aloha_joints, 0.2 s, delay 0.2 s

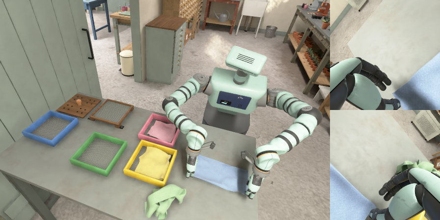R joints 98 46 -60 72 105 -104 79, 669 -137 60, -32 0 -95, 95 0 -32, 26, tips 13 20 105, 17 59 105, 3 58 105. L joints 126 45 -112 71 127 -69 66, 669 121 59, -32 0 -95, -95 0 32, 26, tips 13 -20 104, 18 -59 105, 3 -59 105. Torso joints 113. Base. Camera 1223 -118 858, -74 -23 -63, -32 94 4
[2.199, 0.788, -1.958, 1.236, 2.218, -1.210, 1.159, 0.33, 0.013, -0.020, 0.104, 0.018, -0.059, 0.105, 0.003, -0.059, 0.105, 1.709, 0.796, -1.053, 1.253, 1.828, -1.824, 1.372, 0.33, 0.013, 0.020, 0.105, 0.017, 0.059, 0.105, 0.003, 0.058, 0.105, 0.113, 0.000, 0.000, 0.000]

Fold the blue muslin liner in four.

[2.240, 0.824, -1.976, 1.321, 2.139, -1.158, 1.217, 0.33, 0.013, -0.019, 0.104, 0.018, -0.059, 0.105, 0.003, -0.059, 0.106, 1.705, 0.834, -1.046, 1.339, 1.784, -1.799, 1.410, 0.33, 0.013, 0.020, 0.104, 0.017, 0.060, 0.105, 0.003, 0.058, 0.105, 0.113, 0.000, 0.000, 0.000]
